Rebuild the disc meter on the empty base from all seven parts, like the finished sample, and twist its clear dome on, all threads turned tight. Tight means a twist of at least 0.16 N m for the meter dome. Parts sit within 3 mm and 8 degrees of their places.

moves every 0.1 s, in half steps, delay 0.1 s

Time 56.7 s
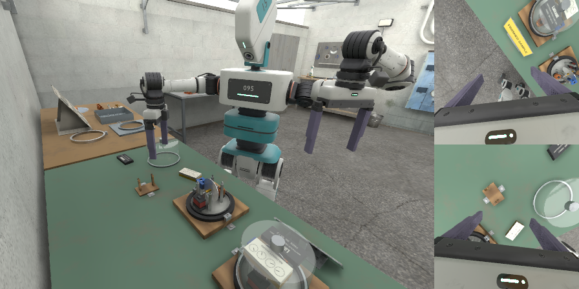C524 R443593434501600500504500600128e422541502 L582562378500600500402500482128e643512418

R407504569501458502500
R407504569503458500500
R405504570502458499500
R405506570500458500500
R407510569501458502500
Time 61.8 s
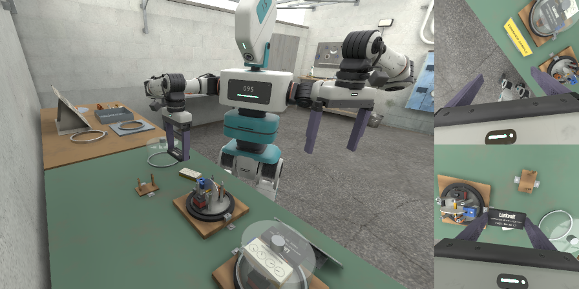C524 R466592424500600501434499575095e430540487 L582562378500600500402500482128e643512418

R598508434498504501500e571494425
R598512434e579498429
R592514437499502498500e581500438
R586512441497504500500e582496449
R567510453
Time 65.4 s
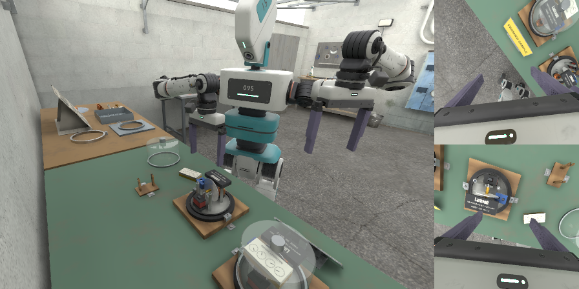C524 R491591417500600499426501567128e445538471 L582562378500600500402500482128e643512418

R446540584503480500500
R452560575503482500500
R458576563503484500500
R466580551503488500500
R473574541500492500500
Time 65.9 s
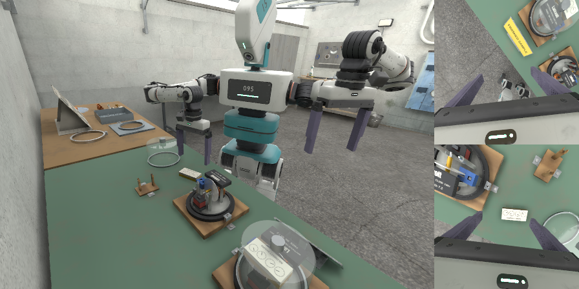C524 R478606438500600500415500553128e428546491 L582562378500600500402500482128e643512418

R482558529500494500500
R489538519
R495520509500498500500
hold
hold
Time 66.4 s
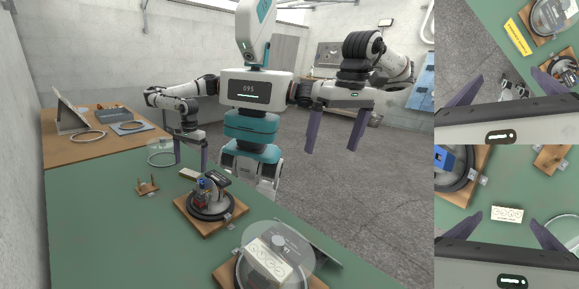C524 R475617444500600500413500550128e424553500 L582562378500600500402500482128e643512418

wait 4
R499500498
hold
hold
R500512500e500498500
R500526500
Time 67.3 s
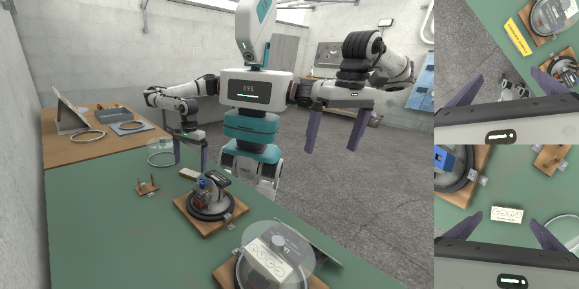C524 R474617444500600500413500550128e424553500 L582562378500600500402500482128e643512418

R500536500
R500540500
R500536500
R500528500
R500516500
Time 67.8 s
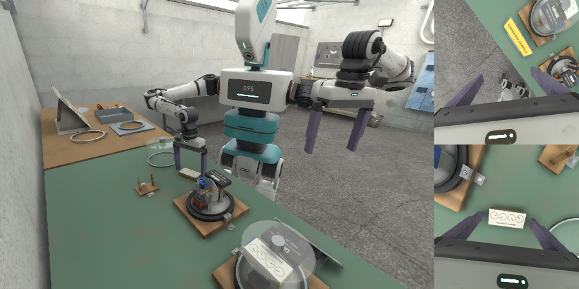C524 R474626444500600500413500550128e425556500 L582562378500600500402500482128e643512418

hold
hold
R500500500501500502460
R500500500501500502460
R500500500500500500460
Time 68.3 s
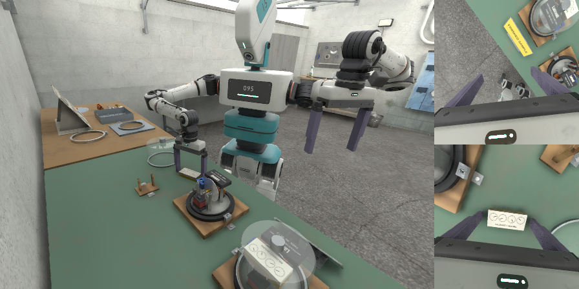C524 R474628444500600500413500550128e425557500 L582562378500600500402500482128e643512418

hold
R500500500500500500460
R500500500500500500460
R500498500500500500490
R500484500500500500490
R500464497500500500490
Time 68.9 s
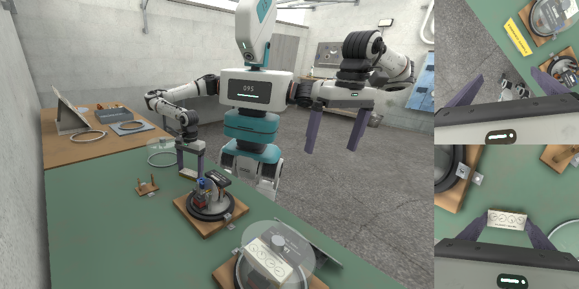C524 R474628444500600500413500550095e425557500 L582562378500600500402500482128e643512418

R503440490500502500500
R507422482500504500500
R513412467500506500500
R516408452502508499500
R519412440502512499500e531454441
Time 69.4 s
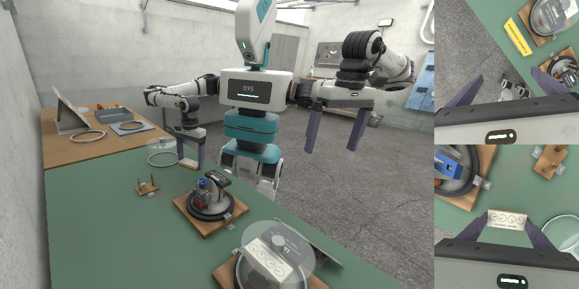C524 R476611439500600500415500552095e426550495 L582562378500600500402500482128e643512418

R523420432500514500500e538456438
R526434419498516501500e549460432
R531452408498516501500
R533472402498518501500
R535488398498520501500
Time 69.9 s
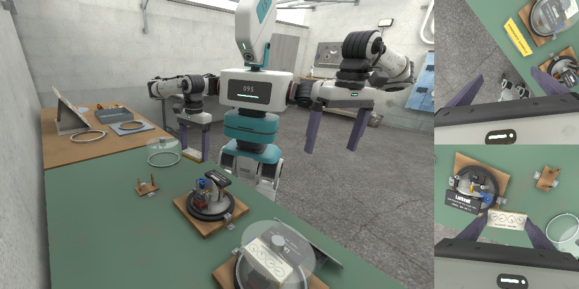C524 R483591419500600501422499563095e438539477 L582562378500600500402500482128e643512418

R534498396497520500500
R532504400496518501500
R525520421496516501500
R516534442497512502500
R507540467
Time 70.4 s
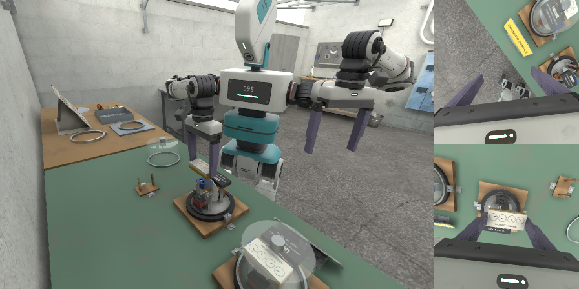C524 R492591393501600501435499576095e462536460 L582562378500600500402500482128e643512418

R502536486
R499520496
R499506498
hold
hold
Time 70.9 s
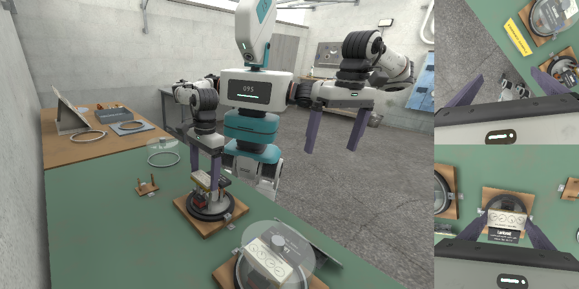C524 R493598388500600500437500577095e467539458 L582562378500600500402500482128e643512418

hold
hold
R498500501
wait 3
R501502502
R501504502500502500500
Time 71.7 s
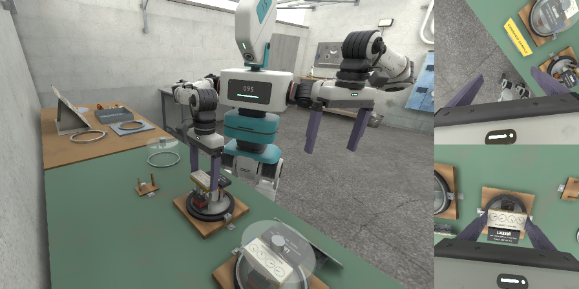C524 R493598388500600500437500577095e467539458 L582562378500600500402500482128e643512418

R500506500
R500508500
R500510500
R500512500
R500510500
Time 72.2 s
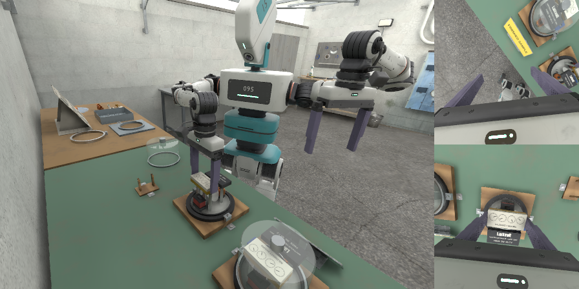C524 R493601388500600500437500578095e467540458 L582562378500600500402500482128e643512418

R500510500
R500510500
R502508499
hold
hold
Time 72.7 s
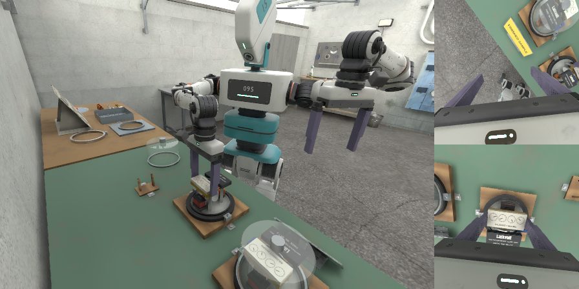C524 R493603388500600500437500578095e467542458 L582562378500600500402500482128e643512418

hold
R500502500500500500515
hold
hold
R500500500
hold
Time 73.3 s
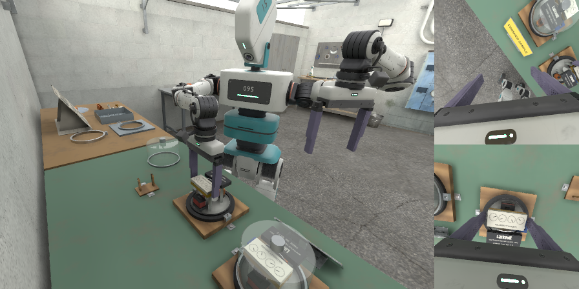C524 R493603388500600500437500578110e467542458 L582562378500600500402500482128e643512418

R498486501
R498470501500500500460e497478500
R493452510499500498460e480468507
R484438528500502500460e464470515
R465452557502504499460e430488534
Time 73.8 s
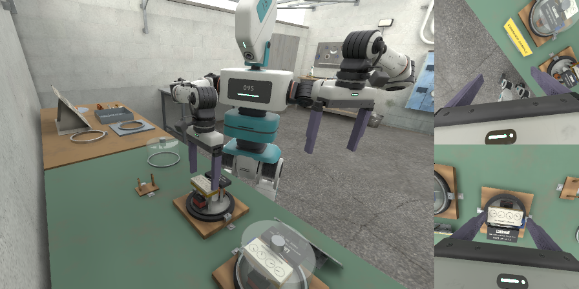C524 R492595390500600500438500578098e465538459 L582562378500600500402500482128e643512418

R448480580502506499471e401504556
R439498595502508499500
R438502600502508499500
R440500599502508499500
R440502599503508500500
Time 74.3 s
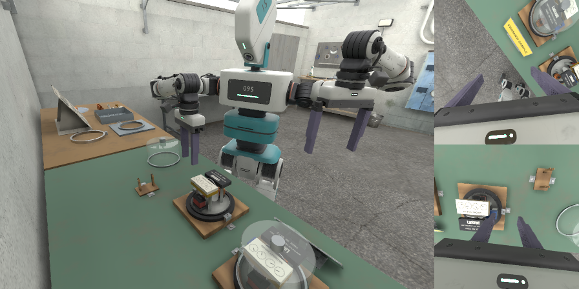C524 R477590413500600499443501582058e441538475 L582562378500600500402500482128e643512418

R440504599503508500500
R440504599502508499500e439502595
R438504600502508499500
R438504600503508500500
R440504599504508499500
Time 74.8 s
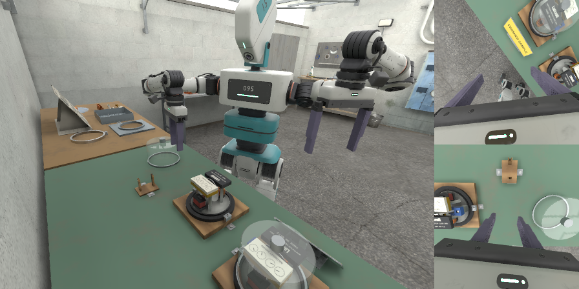C524 R460591441500600498449501586058e422540501 L582562378500600500402500482128e643512418

R439504598504508499500
R439504598503508500500
R439502598502506499500
R442502592502506499500
R449504585503506500500
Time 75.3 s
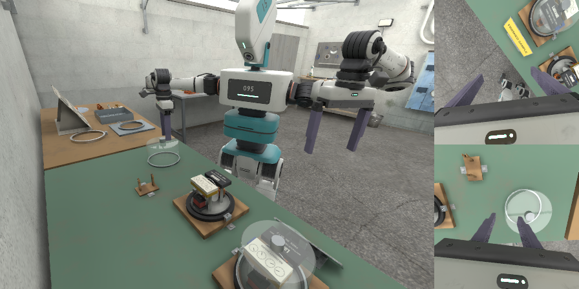C524 R444592468501600499455501589058e416541533 L582562378500600500402500482128e643512418

R462502565501506502500
R473500544
R484500522503502500500
hold
R500500500
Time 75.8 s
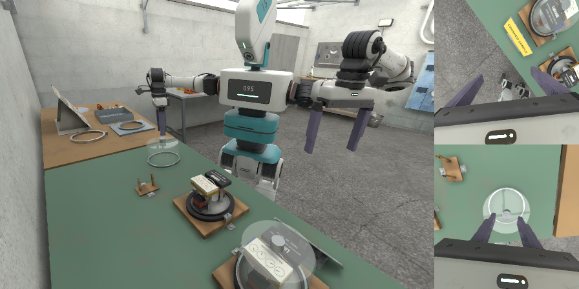C524 R436592481500600500459500591058e419540553 L582562378500600500402500482128e643512418

R500500500500500500500
hold
hold
R502510499
R503524500
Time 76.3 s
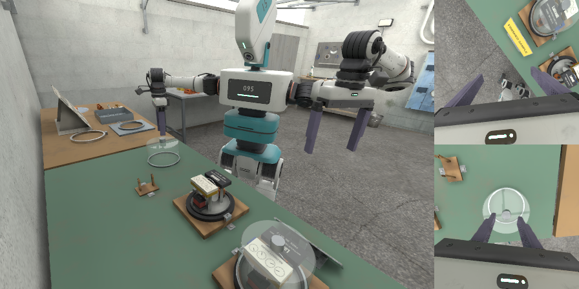C524 R436592481500600500459500591058e419540553 L582562378500600500402500482128e643512418

R501534502
R501538502
R501536502
R500532500500500500460
R499520498500500500460
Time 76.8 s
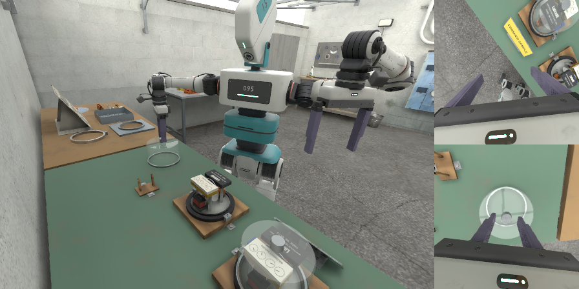C524 R436601481500600500459500591058e420541554 L582562378500600500402500482128e643512418

R500508500500500500460
hold
R500498500498500501460
R500498500500500500490
R499498498500500500490
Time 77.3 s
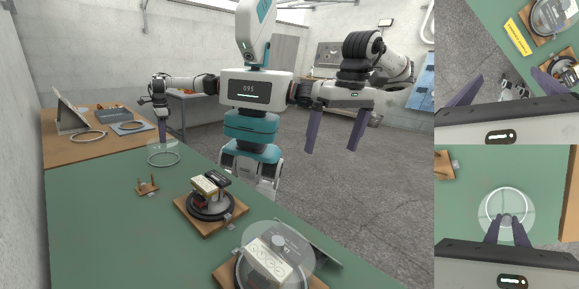C524 R436603481500600500459500591029e420541554 L582562378500600500402500482128e643512418

R500486497500500500490
R503468498
R512446486
R523428467e487490450 Le499500498
R539430445500498500500
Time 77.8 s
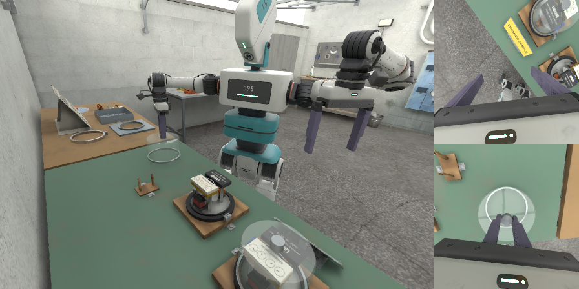C524 R438595479500600500459500591029e419541551 L582562378500600500402500482128e643512418

R553442424
R561452412500498500500
R565456410e505472382
R564456413497496500500e517454394
R564454413e527438404
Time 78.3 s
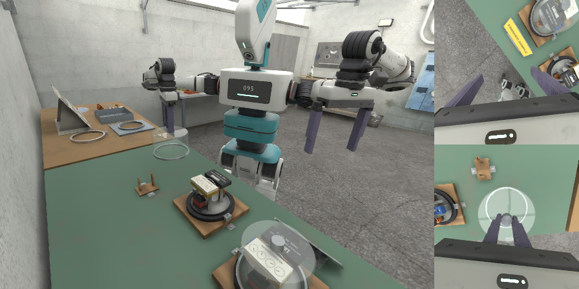C524 R453580457500600501457499590029e417536521 L582562378500600500402500482128e643512418

R563454411e538434405
R562454410498498501500e547444406
R565460410497496500500e553454411
R566468409e562452417
R565478407499498498500e569466416
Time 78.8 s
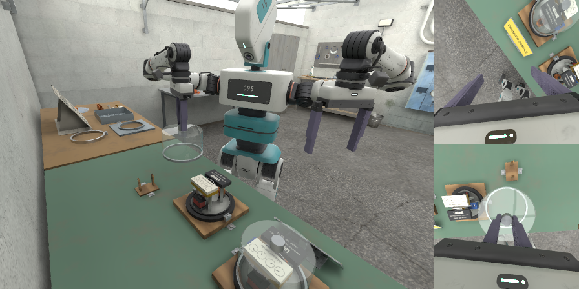C524 R471568432500600501455499589029e428520494 L582562378500600500402500482128e643512418

R567490406497496500500e573484418
R567502403e580496421
R567510403498498501500e590502423
R563514411500498500500e593508431
R559514419e593510444
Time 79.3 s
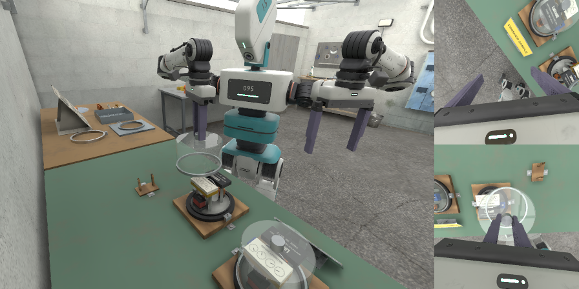C524 R489567406500600501453499588029e451516471 L582562378500600500402500482128e643512418

R544510436497498500500e578508460
R527506456e555506476
R513504477497498500500e527506486
R504502492e509502495
Re500498500
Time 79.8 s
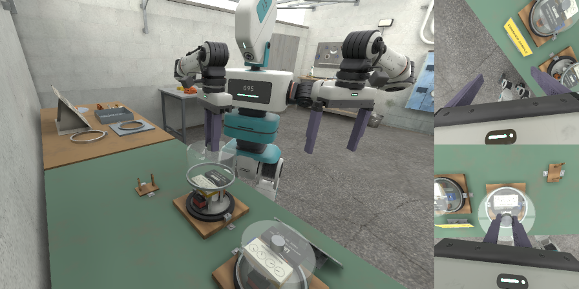C524 R499570393500600500452500587029e470517461 L582562378500600500402500482128e643512418

hold
hold
R501508502
R504520502
R502530503
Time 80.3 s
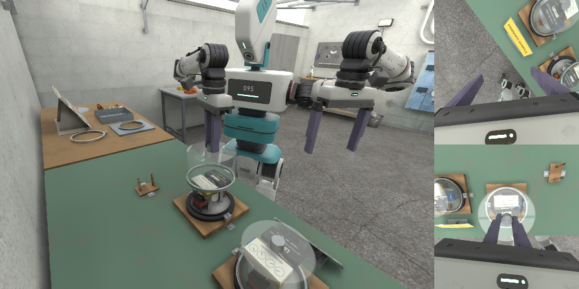C524 R498570393500600500452500588029e469518461 L582562378500600500402500482128e643512418

R500538500
R500542500
R501544502
R500542500
R498542501
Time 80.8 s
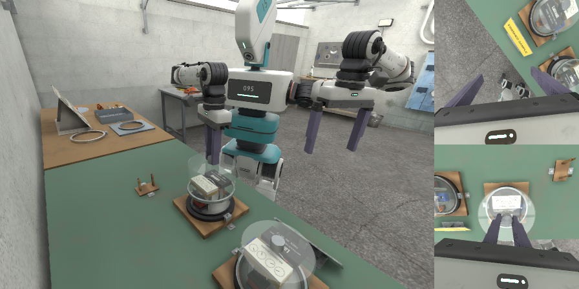C524 R499583393500600500452500587029e466523461 L582562378500600500402500482128e643512418

R500540500
R500538500e496516498
R500530500e497508500
R500520500
R500512500
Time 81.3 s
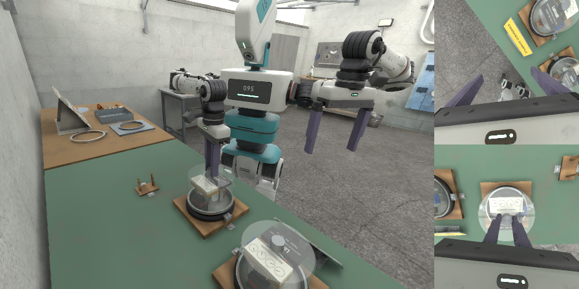C524 R499593393500600500452500588029e465528460 L582562378500600500402500482128e643512418

R501510502
R500508500
hold
R501500502
hold
R501500502500500500504
R501500502500512500500
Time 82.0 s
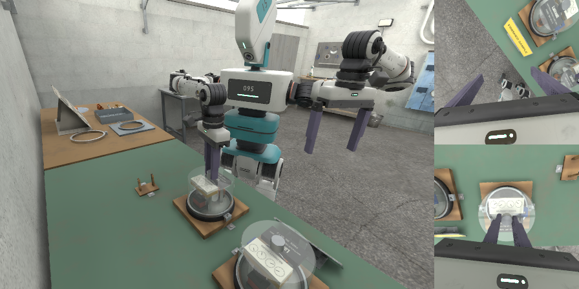C524 R499595393500600500452500588029e464530460 L582562378500600500402500482128e643512418

R501500502500530500500
R501500502500554500500
R501500502502576499500e501494502
R501500502502592499500
R501500502500600500500
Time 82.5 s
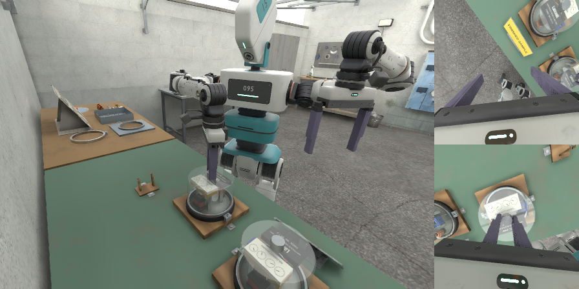C524 R499595393500600500489500599029e465529460 L582562378500600500402500482128e643512418

R501500502500602500500
R501500502500604500500e501492502
R501500502500604500500
R502500503500604500500
R502500503500604500500e500496500
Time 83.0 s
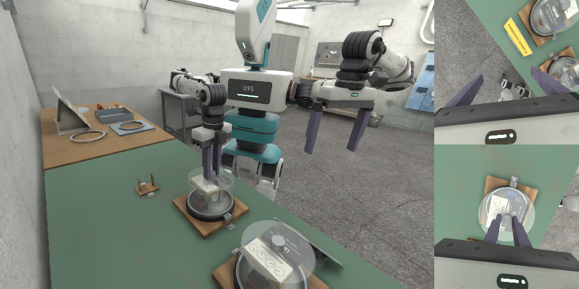C524 R499595393500600500577500564029e465528460 L582562378500600500402500482128e643512418

R502500503500604500500
R502500503500604500500e501490502
R502500503500602500500
R502500503500598500500
R504500502500594500500e503494500
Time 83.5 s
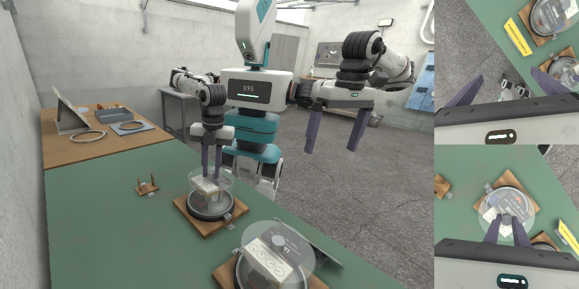C524 R498595393500600500595500469029e465527460 L582562378500600500402500482128e643512418

R504500502500582500500
R504500502500570500500
R504500502499556498500
R504500502499544498500e500492500
R504500502500534497500
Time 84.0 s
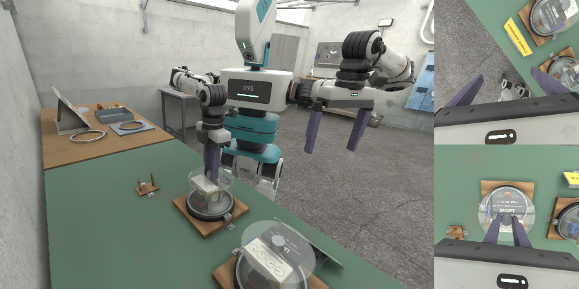C524 R498596393499600500554500416029e465526460 L582562378500600500402500482128e643512418

R503500500500526497500
R503500500500516500500
R500500500500508500500
R500500500
hold
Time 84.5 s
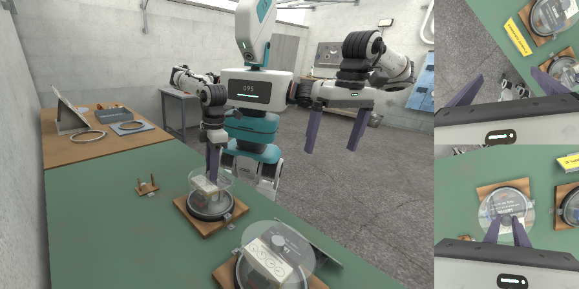C524 R499596393500600500534500406029e466525460 L582562378500600500402500482128e643512418

R500500500500502500521
hold
hold
hold
hold
R500488500
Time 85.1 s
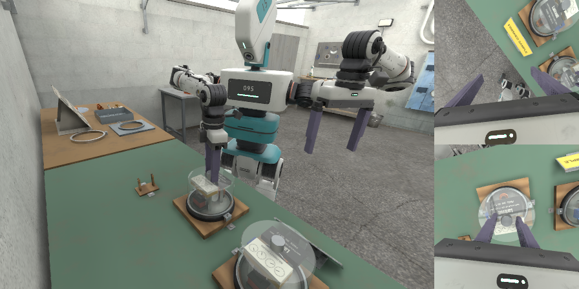C524 R499596393500600500533500406050e466525460 L582562378500600500402500482128e643512418

R500470500
R499448506
R498432514
R494428535e475454524
R491434560e454450538
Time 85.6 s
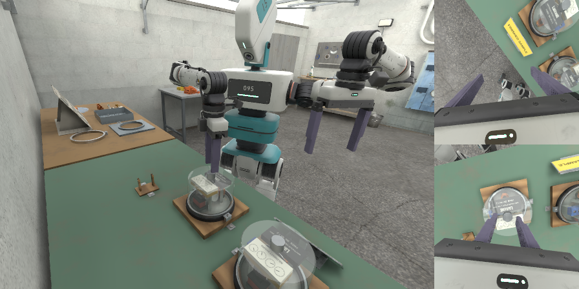C524 R499585394500600500533500406050e465520462 L582562378500600500402500482128e643512418

R489442574e444458545
R490450576e447468546
R492462562e461474538
R496474544
R498488524
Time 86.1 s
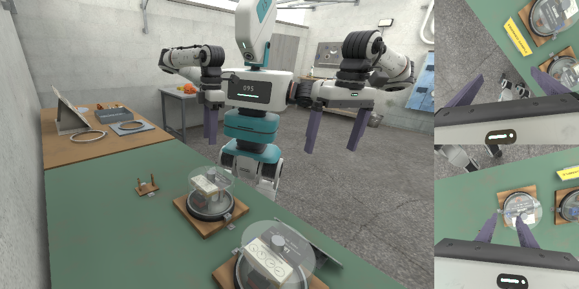C524 R496570412500600499533499406050e452509473 L582562378500600500402500482128e643512418

R499496508
hold
hold
hold
hold
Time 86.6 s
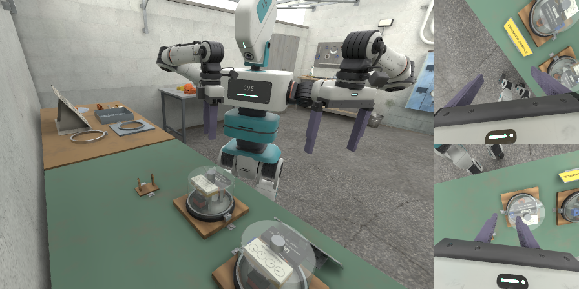C524 R496568415500600500533500406050e451508475 L582562378500600500402500482128e643512418

hold
hold
hold
hold
hold
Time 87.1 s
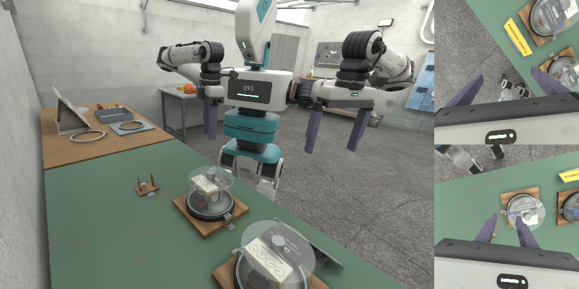C524 R496568415500600500533500406050e451508475 L582562378500600500402500482128e643512418

done
